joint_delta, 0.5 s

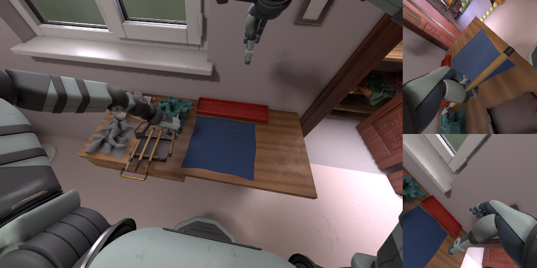R joints 152 2 61 70 72 -33 -23, 527 -32 1219, 0 0 -100, 100 0 0, 81, tips 13 -10 103, 18 89 104, 3 90 105, -11 90 102. L joints 132 43 22 112 8 -22 -94, 456 184 881, 0 1 -100, -29 96 1, 0, tips 12 -36 103, 18 -42 105, 3 -42 104, -10 -44 102. Torso joints 688. Base. Head 10 55. Camera 125 14 1411, 56 10 -82, 17 -98 0

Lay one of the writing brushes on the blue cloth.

R501499499498500499499500 L469441570541525692726500t503491497i499508497m500501499r500500500
